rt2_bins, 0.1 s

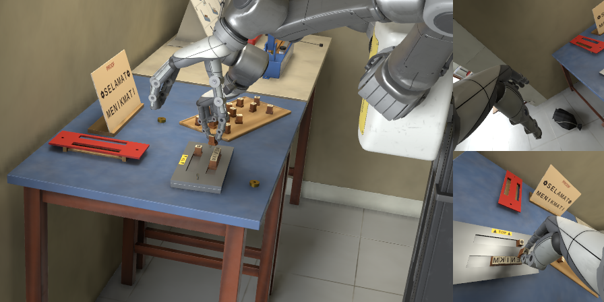R 492 -80 81, -11 -2 -99, 91 -41 -10, 4, tips 16 36 134, 18 64 135, 7 49 68, -11 47 60. L 445 401 333, 0 0 -100, -100 0 0, 104, tips 9 10 133, 25 -112 135, 6 -113 135, -11 -113 131. Base. Camera 152 1683 815, 16 -90 -40, -97 -21 9

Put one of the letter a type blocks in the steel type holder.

0 124 142 127 131 130 152 255 128 128 128 128 128 128 128 128 128 128 128 128 128 128 128 128 128 128 0 128 128 128 128 128 128 128 128 128 128 128 128 128 128 128
